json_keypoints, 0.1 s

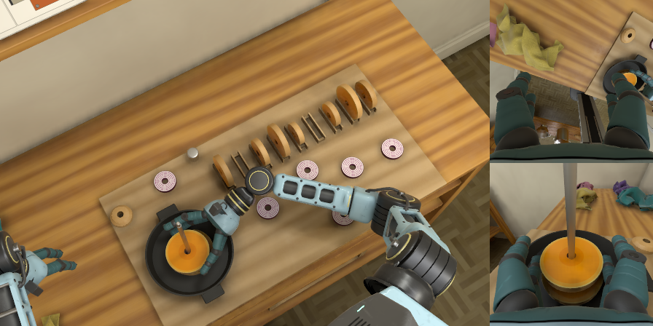R 482 -57 71, 19 94 -28, 98 -19 0, 112, tips 19 -66 131, 19 66 131, -19 58 135, -19 -58 135. L 596 203 293, 0 0 -100, 0 -100 0, 112, tips 19 66 131, 19 -66 131, -19 -66 131, -19 66 131. Base. Camera 145 127 1408, 25 -29 -92, -78 -62 -2
{"right": {"points": [459.8, -170.4, 104.5, 417.4, -44.6, 71.1, 546.6, -70.1, 70.8], "thumb": [18.6, -66.3, 131.2], "index": [18.6, 66.2, 131.1], "middle": [-18.6, 57.6, 135.0], "ring": [-18.6, -57.7, 135.3]}, "left": {"points": [596.6, 203.1, 413.0, 596.5, 137.3, 292.9, 596.2, 269.0, 293.0], "thumb": [18.6, 66.1, 131.0], "index": [18.6, -66.1, 131.0], "middle": [-18.6, -66.1, 131.0], "ring": [-18.6, 66.1, 131.0]}, "base": [0.0, 0.0, 0.000]}

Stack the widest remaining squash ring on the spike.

{"right": {"points": [459.1, -174.2, 106.0, 416.7, -48.5, 72.4, 545.9, -73.9, 72.2], "index": [18.6, 66.1, 131.1], "middle": [-18.6, 58.6, 135.0], "ring": [-18.6, -57.7, 134.3]}, "left": {"points": [596.7, 203.3, 412.9, 596.7, 137.5, 292.9, 596.4, 269.2, 292.9]}}
